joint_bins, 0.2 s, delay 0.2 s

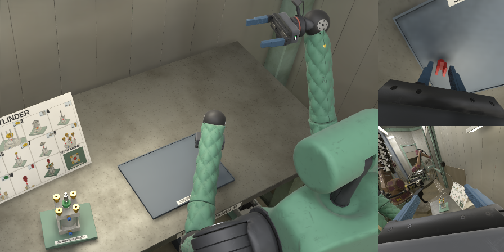R joints 42 18 0 111 -79 86 -24, 731 -162 681, 7 99 -7, 100 -8 -6, 110. L joints 26 -9 -27 78 4 -105 7, 769 -102 46, 0 0 -100, 38 93 0, 38. Torso joints 833. Base. Camera -383 644 1656, 60 -33 -73, -37 -92 12

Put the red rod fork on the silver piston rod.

128 128 128 128 128 128 128 255 128 128 128 128 128 128 128 0 128 128 128 128
